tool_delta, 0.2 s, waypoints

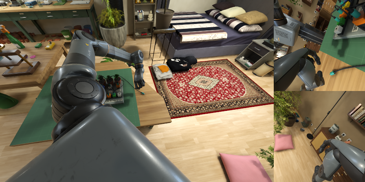R 480 327 -54, -1 100 -1, 58 0 -82, 28, tips 17 16 108, 27 77 109, 6 44 75, -13 40 67. L 36 544 428, 39 89 -25, 28 15 95, 9, tips 17 -28 107, 26 -64 109, 6 -44 74, -13 -40 67. Base. Head 43 54. Camera 624, 0 81 58, 100 0 0

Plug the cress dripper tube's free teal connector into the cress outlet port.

R500500500500500500501t500500500i500500500m500500500r500500500 L493504510503489500501t500500500i500500500m500500500r500501500 B500500500
